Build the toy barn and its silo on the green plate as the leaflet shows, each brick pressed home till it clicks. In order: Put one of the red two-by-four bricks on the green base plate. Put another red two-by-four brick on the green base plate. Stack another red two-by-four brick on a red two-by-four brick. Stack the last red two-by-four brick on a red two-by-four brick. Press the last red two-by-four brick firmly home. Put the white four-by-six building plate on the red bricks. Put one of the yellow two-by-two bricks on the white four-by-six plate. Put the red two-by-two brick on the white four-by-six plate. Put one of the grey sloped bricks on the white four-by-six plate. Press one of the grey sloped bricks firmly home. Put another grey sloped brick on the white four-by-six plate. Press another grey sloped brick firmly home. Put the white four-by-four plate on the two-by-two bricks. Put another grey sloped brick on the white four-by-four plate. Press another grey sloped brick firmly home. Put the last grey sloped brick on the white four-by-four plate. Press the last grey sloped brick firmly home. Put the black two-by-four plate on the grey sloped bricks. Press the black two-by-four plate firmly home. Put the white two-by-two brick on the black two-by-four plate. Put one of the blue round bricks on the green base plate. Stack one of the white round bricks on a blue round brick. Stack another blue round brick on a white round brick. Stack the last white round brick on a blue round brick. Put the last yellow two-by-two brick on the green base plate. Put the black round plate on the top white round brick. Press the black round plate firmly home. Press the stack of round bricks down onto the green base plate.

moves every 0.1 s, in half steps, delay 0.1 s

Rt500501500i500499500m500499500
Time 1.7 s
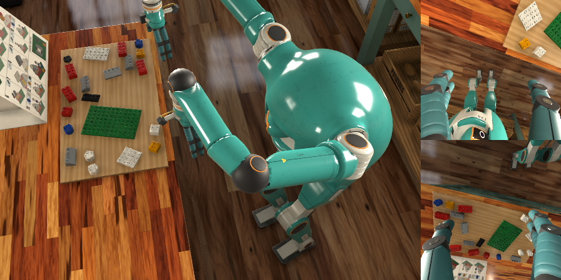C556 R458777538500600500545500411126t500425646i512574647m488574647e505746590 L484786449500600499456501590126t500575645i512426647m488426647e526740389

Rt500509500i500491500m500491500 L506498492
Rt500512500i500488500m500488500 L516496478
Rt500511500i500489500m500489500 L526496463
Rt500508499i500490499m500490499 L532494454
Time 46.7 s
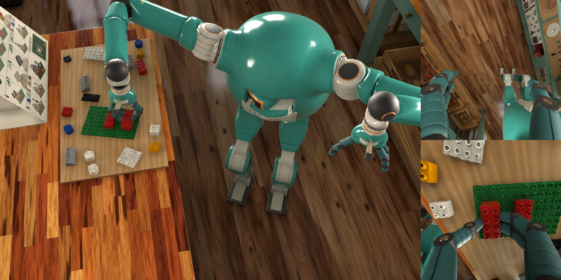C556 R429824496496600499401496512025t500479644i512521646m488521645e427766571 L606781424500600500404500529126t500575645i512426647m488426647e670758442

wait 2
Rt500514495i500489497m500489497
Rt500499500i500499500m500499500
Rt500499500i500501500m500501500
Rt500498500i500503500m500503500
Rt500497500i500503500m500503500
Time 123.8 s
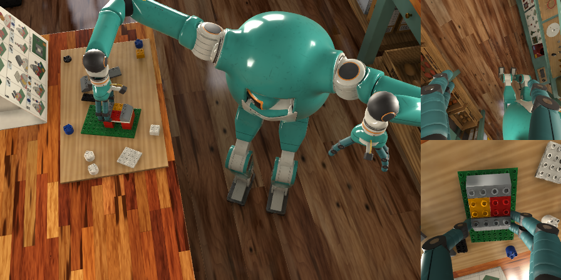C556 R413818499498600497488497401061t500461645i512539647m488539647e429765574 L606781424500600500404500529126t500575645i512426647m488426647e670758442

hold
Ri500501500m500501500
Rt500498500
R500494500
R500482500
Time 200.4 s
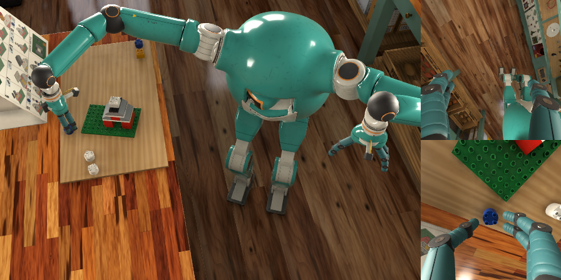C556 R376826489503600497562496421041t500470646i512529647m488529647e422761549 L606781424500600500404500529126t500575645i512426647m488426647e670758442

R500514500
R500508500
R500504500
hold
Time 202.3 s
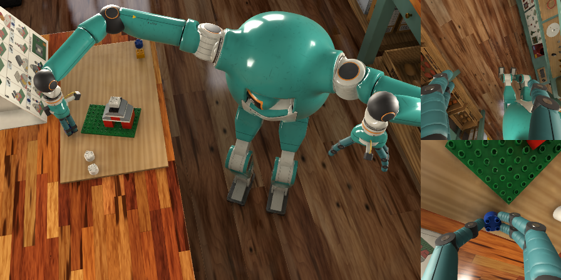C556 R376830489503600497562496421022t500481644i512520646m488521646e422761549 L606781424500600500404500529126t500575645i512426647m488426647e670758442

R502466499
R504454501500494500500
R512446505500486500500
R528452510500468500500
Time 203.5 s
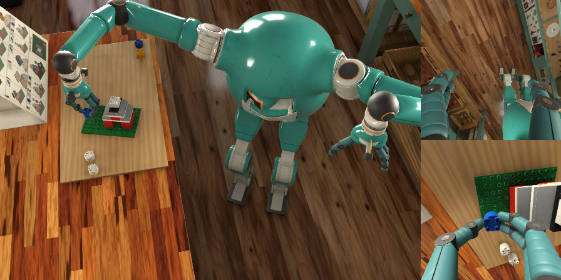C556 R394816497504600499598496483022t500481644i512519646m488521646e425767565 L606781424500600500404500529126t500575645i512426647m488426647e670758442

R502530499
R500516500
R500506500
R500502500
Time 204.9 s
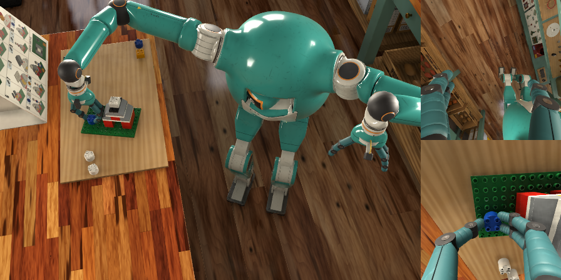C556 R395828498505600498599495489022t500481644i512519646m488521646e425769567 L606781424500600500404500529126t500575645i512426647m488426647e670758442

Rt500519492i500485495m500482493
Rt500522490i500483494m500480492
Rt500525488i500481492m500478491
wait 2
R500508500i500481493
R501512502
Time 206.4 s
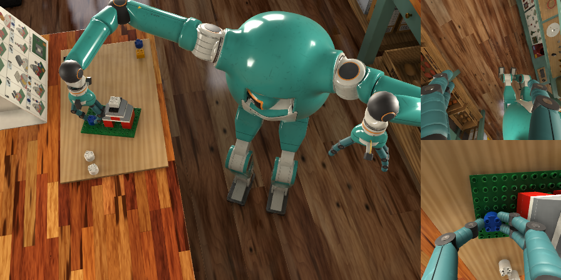C556 R395829498504600497599495488021t500481644i512519646m488521646e425768567 L606781424500600500404500529126t500575645i512426647m488426647e670758442

hold
Rt500512495i500490497m500488496
Rt500501500i500499500m500499500
Rt500499500i500501500m500501500
Rt500498500i500503500m500503500
Rt500498500i500503500m500503500
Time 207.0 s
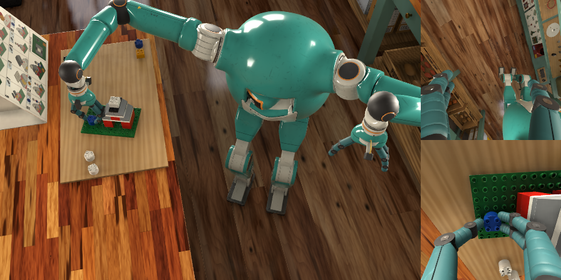C556 R395829498504600498599495488025t500479645i512521646m488522646e425768567 L606781424500600500404500529126t500575645i512426647m488426647e670758442

Rt500498500
Rm500502500
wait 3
R500488500
R500474500
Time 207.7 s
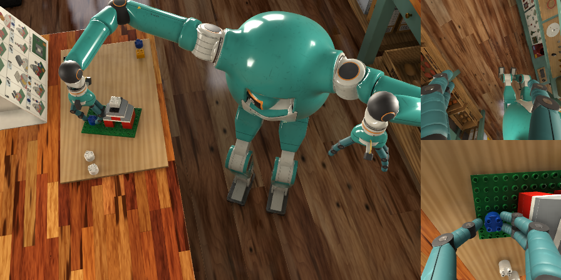C556 R395829498504600498599495488030t500477645i512524646m488525646e425768567 L606781424500600500404500529126t500575645i512426647m488426647e670758442

R498454501m500501499
R500444500t500496500i500503500m500503500
R501446491t500494500i500504500
R502456479t500494501m500503501
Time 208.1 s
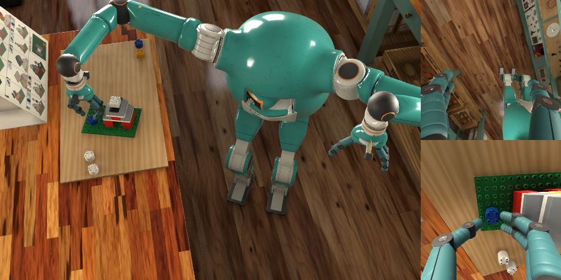C556 R395820498504600497599496488032t500476645i512524646m488526646e425768567 L606781424500600500404500529126t500575645i512426647m488426647e670758442

R503464451i500503501
R507470420502502499500
R508482399
R510492390502502499500
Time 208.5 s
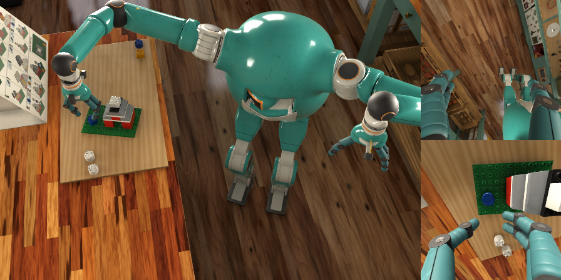C556 R396813491504600498599496488040t500471645i512528647m488528647e423764558 L606781424500600500404500529126t500575645i512426647m488426647e670758442

R510504396
R507516410500502500500
R505526436
R504532459501502502500
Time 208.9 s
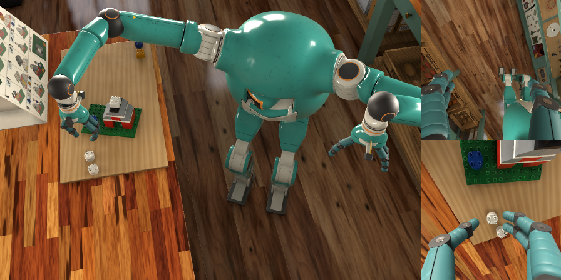C556 R398813467505600500599495486041t500471645i512529647m488529647e422756537 L606781424500600500404500529126t500575645i512426647m488426647e670758442

R502530480
R500522494498500501500
R500512500
R499506503
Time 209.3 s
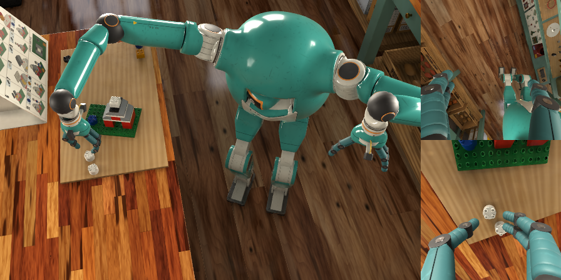C556 R399819461504600500599496486041t500471645i512529647m488529647e423755531 L606781424500600500404500529126t500575645i512426647m488426647e670758442

hold
hold
R500500500
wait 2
R500510500
R500522500
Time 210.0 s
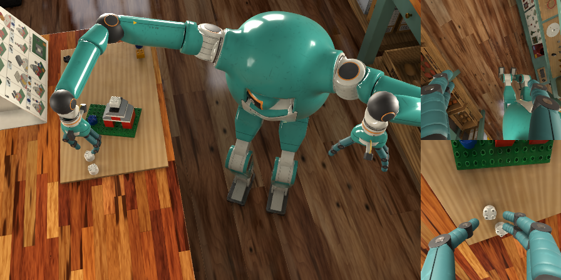C556 R399819461504600499599496486041t500471645i512529647m488529647e423755532 L606781424500600500404500529126t500575645i512426647m488426647e670758442

R498534501
R498540501
R500534500
R500524500
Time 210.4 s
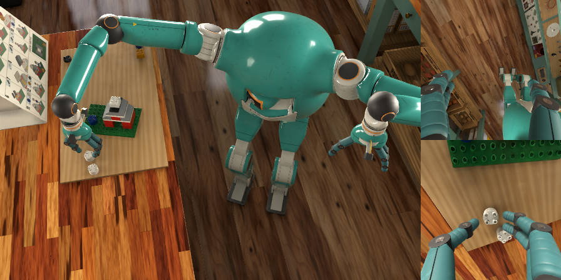C556 R399825461504600499599496486041t500470645i512529647m488529647e423756531 L606781424500600500404500529126t500575645i512426647m488426647e670758442

R500512500
R500508500
hold
hold
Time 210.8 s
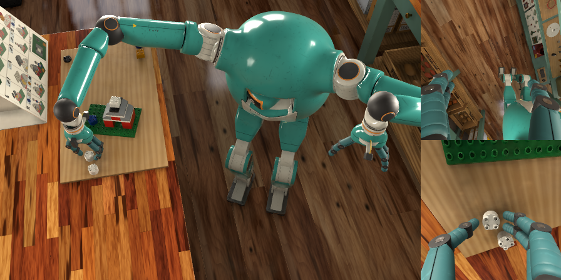C556 R399829461504600499599496486041t500470646i512529647m488529647e423756530 L606781424500600500404500529126t500575645i512426647m488426647e670758442

Rt500504500i500495500m500496500
Rt500512500i500487500m500488500
Rm500488500
Rt500507498i500494498m500494499
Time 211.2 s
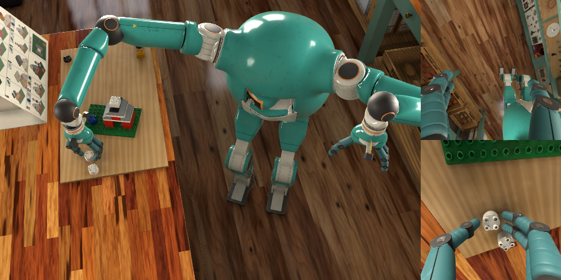C556 R399830461504600499599496486033t500475646i512524647m488525647e423756530 L606781424500600500404500529126t500575645i512426647m488426647e670758442

Rt500516493i500488495m500488495
Rt500526487i500481491m500480491
Rt500527487i500480492m500479491
Ri500480492m500479492
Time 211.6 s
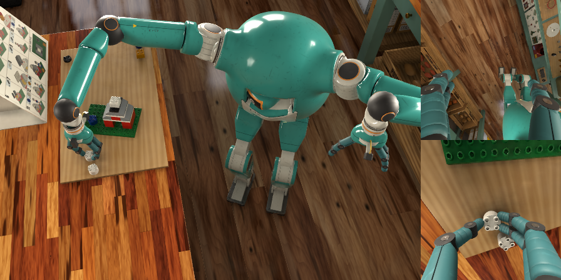C556 R399830461504600499599496486022t500480645i512519646m488520646e423756530 L606781424500600500404500529126t500575645i512426647m488426647e670758442

hold
hold
R500496500
R500490500
R500478500
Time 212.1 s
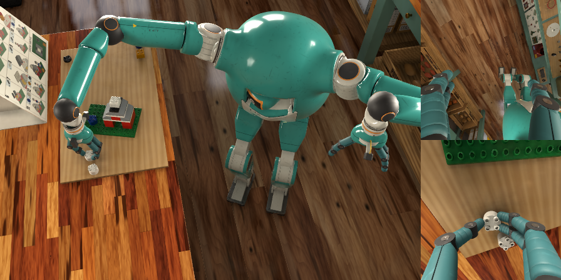C556 R399829461504600499599496486022t500480644i512519646m488520646e423756530 L606781424500600500404500529126t500575645i512426647m488426647e670758442

R501466502
R501450504500506500500
R500442513500516500500
R498448528500534500500
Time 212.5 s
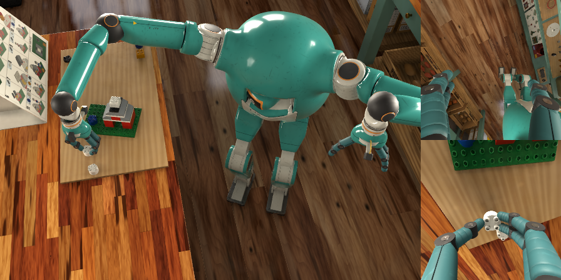C556 R399820462504600499598496483022t500480644i512519646m488520646e423755532 L606781424500600500404500529126t500575645i512426647m488426647e670758442

R497460543502552499500
R496470556502568499500
R496480562500576500500e499520565
R497488566500578500500
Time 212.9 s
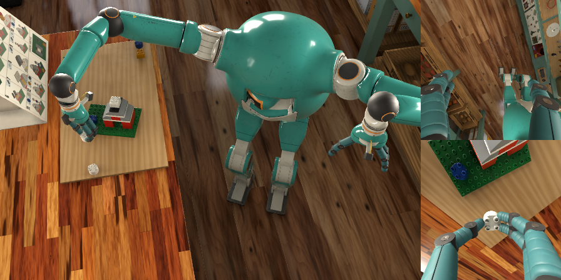C556 R398812472503600497583496445022t500480644i512519646m488520646e422758542 L606781424500600500404500529126t500575645i512426647m488426647e670758442

R496494566502580499500
R496498562500580500500
R497504564502580499500
R498510559501574497500
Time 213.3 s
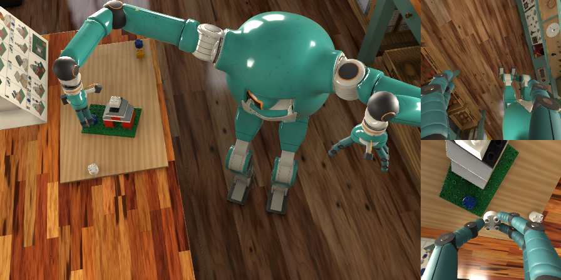C556 R397811486501600496538496408022t500480644i512519646m488520646e423763556 L606781424500600500404500529126t500575645i512426647m488426647e669758442

R496516554500566500500e514512550
R497522543500554500500
R499526532502540499500
R499528517502520499500
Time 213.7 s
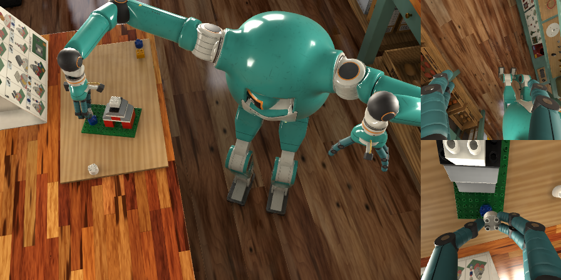C556 R396815496500600495494495400022t500480644i512519646m488520646e425766567 L606781424500600500404500529126t500575645i512426647m488426647e670758442

R500526506500508500500m500478492
R501516502
R500506500
R500502500
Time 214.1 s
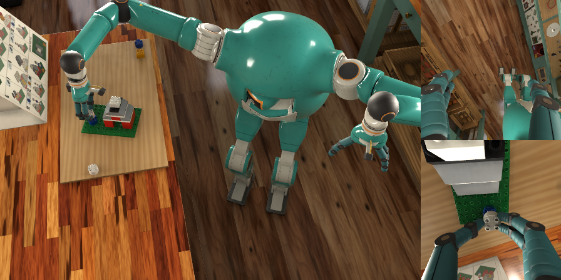C556 R396819498499600496487496401022t500480644i512519646m488520646e426767569 L606781424500600500404500529126t500575645i512426647m488426647e670758442

hold
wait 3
R504508501499500504500
R508514504499498511500
R506516505
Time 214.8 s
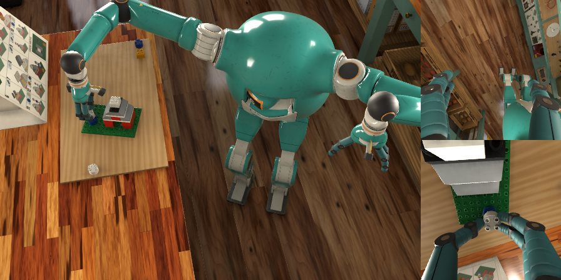C556 R396820498498600496488495401022t500480644i512519646m488520646e426768570 L606781424500600500404500529126t500575645i512426647m488426647e670758442

R502512499499500503500
R499510498
R500506500
hold
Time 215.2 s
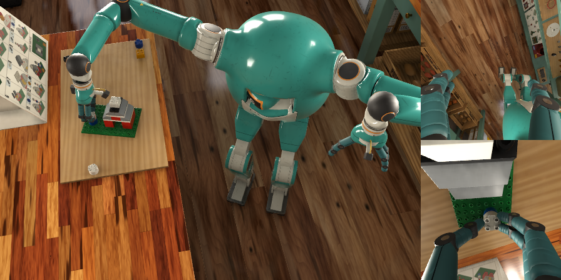C556 R397823498495600495488494401022t500480644i512519646m488520646e427768571 L606781424500600500404500529126t500575645i512426647m488426647e670758442

hold
Ri500480493m500478491
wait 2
R500508500
R500514500
R500516500498500501500
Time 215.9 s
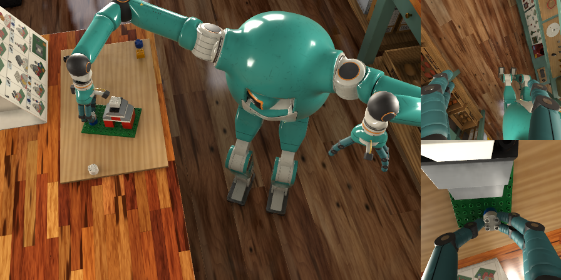C556 R397823498494600495488494401022t500480644i512518646m488520646e427768571 L606781424500600500404500529126t500575645i512426647m488426647e670758442

R500516500496500501500
R500514500502500499500
R499514498508500498500
R499508498
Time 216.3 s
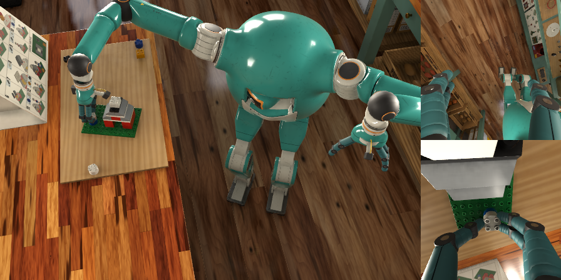C556 R397824498494600494488493401021t500481644i512518646m488520646e427769572 L606781424500600500404500529126t500575645i512426647m488426647e670758442

R500504500499500498500
R500502500
hold
hold
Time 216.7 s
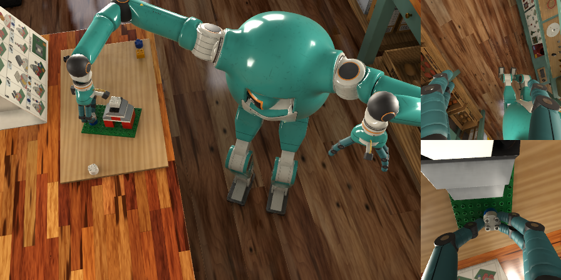C556 R397824498495600495488494401022t500480644i512519646m488520646e427769571 L606781424500600500404500529126t500575645i512426647m488426647e670758442

Rt500520492i500485495m500483494
Rt500507498i500495499m500494499
Rt500499500i500501500m500501500
Rt500498500i500502500m500502500
Rt500497500i500503500m500503500
Ri500503500
R500502500m500502500
Ri500503500
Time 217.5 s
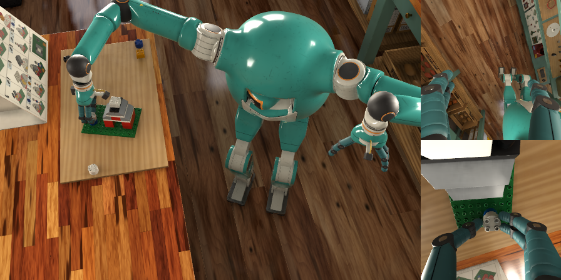C556 R397824498495600495488495401029t500477645i512522646m488523646e427769571 L606781424500600500404500529126t500575645i512426647m488426647e670758442

Rt500498500
Ri500502500m500501500
Rt500498501
Rm500501500
hold
R500498500
R500486500
R500472500
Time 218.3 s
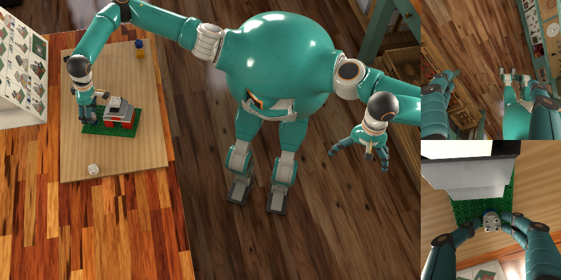C556 R397824498495600495488495401034t500474646i512525647m488525647e427769571 L606781424500600500404500529126t500575645i512426647m488426647e670758442

R501466504500502500500
R505466511500506500500t500496500i500504500m500504500
R513470536500520500500e513502527
R522478562500534500500m500503500e527506552
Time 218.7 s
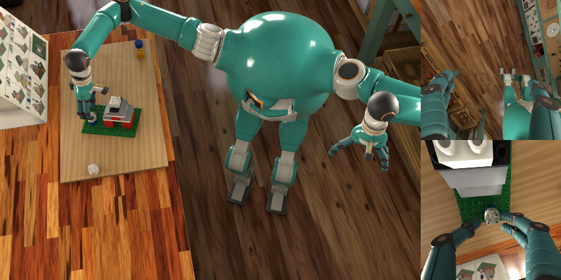C556 R397817499495600495486494401036t500473646i512526647m488526647e427769572 L606781424500600500404500529126t500575645i512426647m488426647e670758442

R530486589499550498500e542512575
R538490608501560497500e553522584
R540492615501566497500e566522590
R541496617501566497500
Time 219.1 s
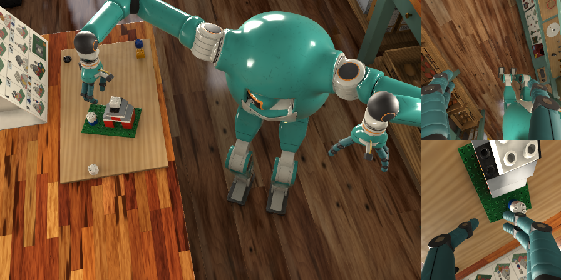C556 R403814517494600497454494412042t500470646i512529647m488529647e435772587 L606781424500600500404500529126t500575645i512426647m488426647e669758442

R541500617499566498500
R541502617499566498500
R541502617499568498500
R540504615499568496500
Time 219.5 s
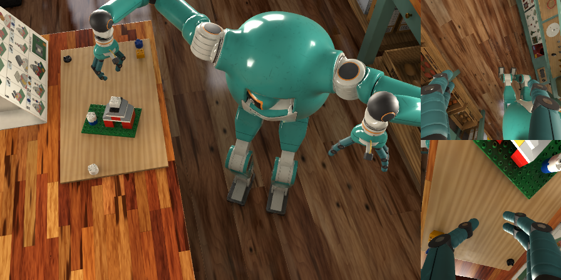C556 R412813542494600499417494444042t500470646i512529647m488529647e453776604 L606781424500600500404500529126t500575645i512426647m488426647e670758442

R540506615499566496500
R539506618499564498500
R538506616500564500500
R539506611499564498500
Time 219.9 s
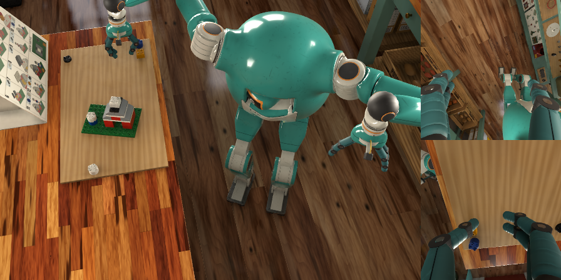C556 R420815567495600500401495490042t500470646i512529647m488529647e476779616 L606781424500600500404500529126t500575645i512426647m488426647e670758442

R535508598499556498500e579512513
R528508582500546500500
R521508560500534500500
R515508541502524499500
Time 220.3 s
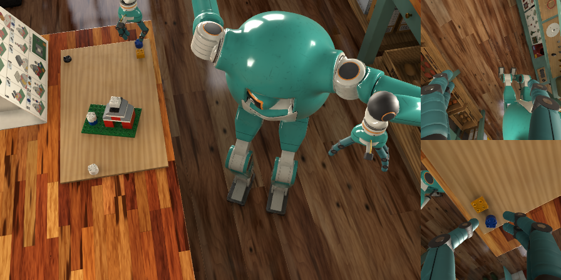C556 R428816589496600501405496532042t500470646i512529647m488529647e494781619 L606781424500600500404500529126t500575645i512426647m488426647e670758442

R507514521502512499500
R502516506
R500512500
R499506498
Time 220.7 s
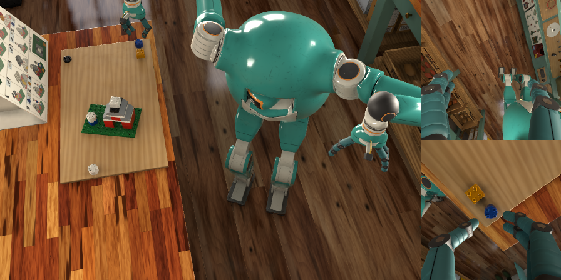C556 R429819594496600502409495542042t500470646i512529647m488529647e499782619 L606781424500600500404500529126t500575645i512426647m488426647e670758442

hold
hold
hold
R498512501
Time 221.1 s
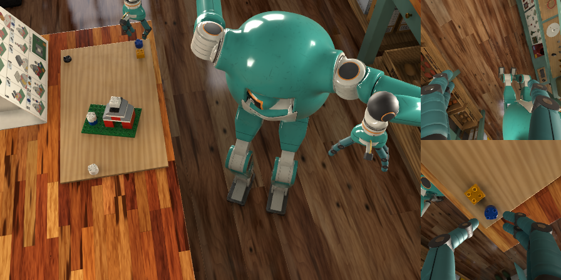C556 R429819594496600502409495542042t500470646i512529647m488529647e499783619 L606781424500600500404500529126t500575645i512426647m488426647e670758442

R498524501
R497536499
R497542499
R498534501
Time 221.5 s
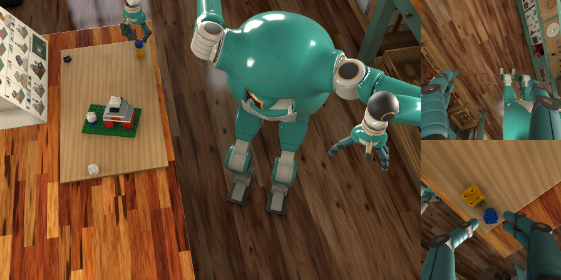C556 R429825594496600502409495542042t500470646i512529647m488529647e499785619 L606781424500600500404500529126t500575645i512426647m488426647e670758442

R498522501
R500514500
R500508500
R500504500
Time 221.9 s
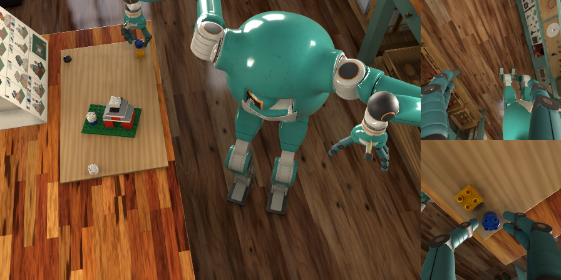C556 R429830594496600502409495542042t500470646i512529647m488529647e499788619 L606781424500600500404500529126t500575645i512426647m488426647e670758442

hold
hold
Rt500505500i500496500m500496500
Rt500512500i500488500m500488500
Rt500512500i500488500m500488500
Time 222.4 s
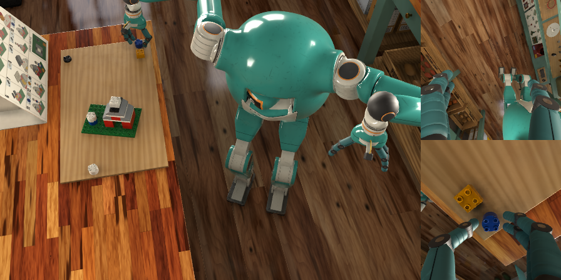C556 R429830594496600502409495542041t500471646i512528647m488528647e500789619 L606781424500600500404500529126t500575645i512426647m488426647e670758442

Rt500504499i500497499m500497499
Rt500512495i500492497m500491497
Rt500522490i500485494m500483493
Rt500521491
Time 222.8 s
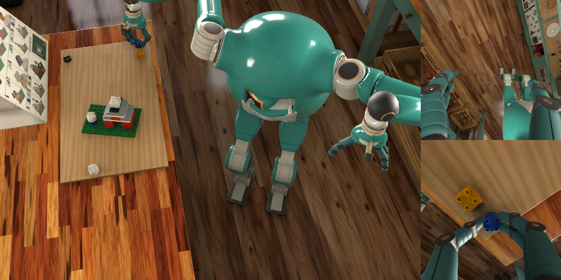C556 R429830594496600502409495542025t500479645i512520646m488522647e500789619 L606781424500600500404500529126t500575645i512426647m488426647e670758442

Rt500518492
Rt500518493i500487496
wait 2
R500494500
R500488500
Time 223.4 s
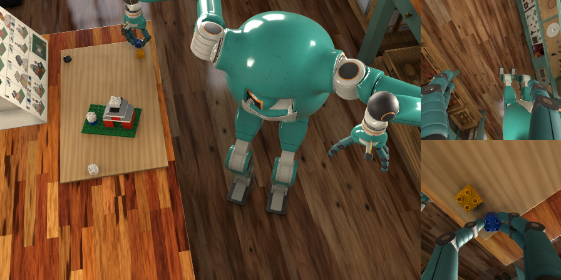C556 R429830594496600502409495542022t500481645i512519646m488521646e500789619 L606781424500600500404500529126t500575645i512426647m488426647e670758442

R500478500
R500470500e492488500
R499462498
R495460491
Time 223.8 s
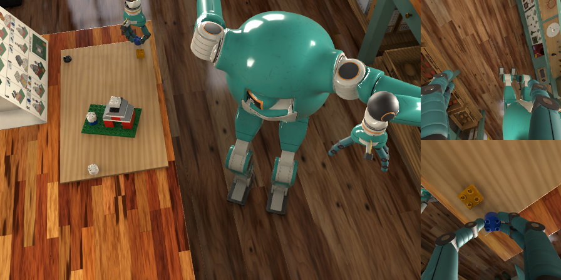C556 R429826594496600502409495542022t500481645i512519646m488521646e499786619 L606781424500600500404500529126t500575645i512426647m488426647e670758442

R488464468500498500500
R480470441499494498500
R471476413499492498500
R463480394500490500500
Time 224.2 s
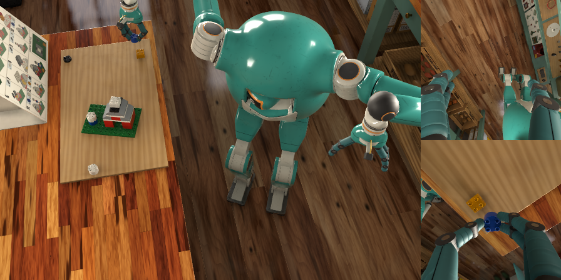C556 R426818587496600502409496540022t500481645i512519646m488521646e493781619 L606781424500600500404500529126t500575645i512426647m488426647e670758442

R459484383500488500500e397484478
R461486380498488501500
R459490381498490501500
R459492383500490500500t500519492i500486495m500482494
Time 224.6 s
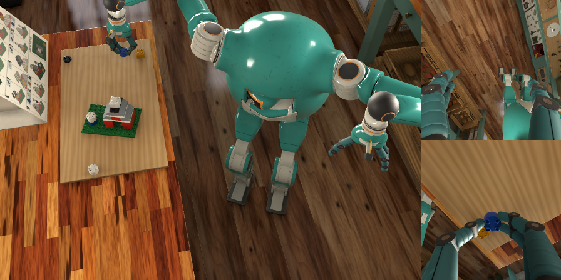C556 R418814563496600502406496533022t500481645i512519646m488521646e471777614 L606781424500600500404500529126t500575645i512426647m488426647e669758442

R461492382500488500500t500518493i500487496
R461492380498488501500
R459494383498490501500
R459496383500490500500
